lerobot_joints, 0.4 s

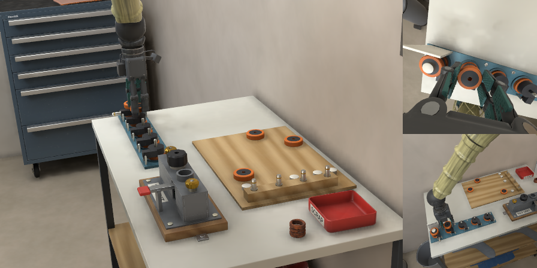R joints 113 -11 38 92 -53 -38 75, 666 193 78, 0 0 -100, -4 -100 0, 47. Torso joints 810. Camera 311 -1546 686, 28 88 -38, 95 -32 -6
{"j1.pos": 113.5, "j2.pos": -11.2, "j3.pos": 37.5, "j4.pos": 91.7, "j5.pos": -53.4, "j6.pos": -38.3, "j7.pos": 75.3, "grip.pos": 42, "t1.pos": 810.1}

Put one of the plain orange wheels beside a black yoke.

{"j1.pos": 113.2, "j2.pos": -11.5, "j3.pos": 37.7, "j4.pos": 91.3, "j5.pos": -53.5, "j6.pos": -38.4, "j7.pos": 75.6, "grip.pos": 33, "t1.pos": 810.9}
